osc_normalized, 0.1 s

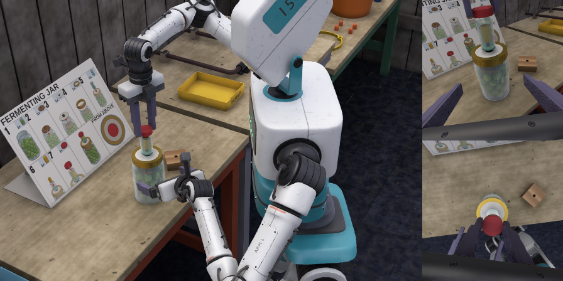R 446 -152 1057, 0 0 -100, -75 -67 0, 42. L 400 -66 935, 43 -78 -46, -88 -48 0, 128. Base. Camera 277 1399 2129, -1 -81 -59, -100 3 -1

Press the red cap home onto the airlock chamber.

[-0.001, 0.000, -0.012, 0.000, -0.001, -0.070, 0.48, 0.000, 0.000, 0.000, 0.000, 0.000, 0.000, -1.00, 0.000, 0.000, 0.000]
